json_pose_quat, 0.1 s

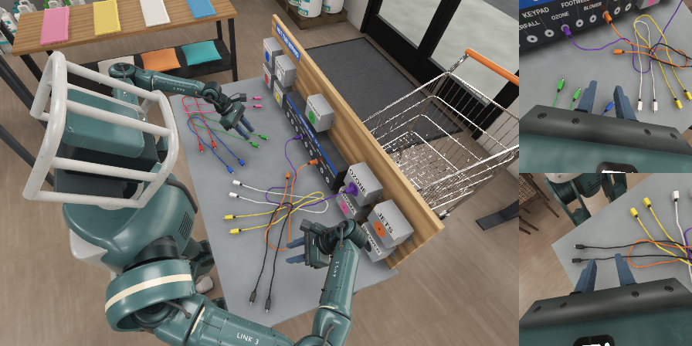R 388 -157 996, -58 27 -77, 41 91 1, 34. L 423 337 999, 50 -41 -76, -64 -77 -1, 32. Base. Camera 194 -403 1824, 20 54 -82, 94 -34 1
{"right": {"position": [0.388, -0.157, 0.996], "rotation": [0.332, -0.194, -0.920, -0.075], "gripper": 0.034}, "left": {"position": [0.423, 0.337, 0.999], "rotation": [0.114, 0.882, -0.322, 0.325], "gripper": 0.032}, "base": [0.000, 0.000, 0.000]}

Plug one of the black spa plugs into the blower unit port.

{"right": {"position": [0.369, -0.171, 0.977], "rotation": [0.339, -0.051, -0.939, -0.024]}}
